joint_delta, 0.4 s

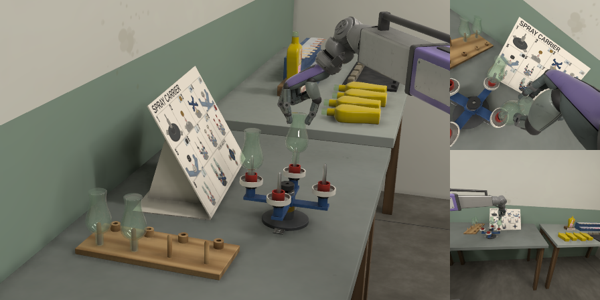R joints 53 92 186 34 -76 -55, 558 -491 221, -2 13 -99, 100 2 -1, 27, tips 15 23 122, 24 64 123, 6 67 123, -8 29 64, -17 31 56. Torso joints 701. Base. Camera 220 1140 720, 28 -90 -33, -95 -31 2

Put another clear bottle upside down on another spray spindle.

R495497495488517494485t502518495i498492498m500491497r500500499l501500501
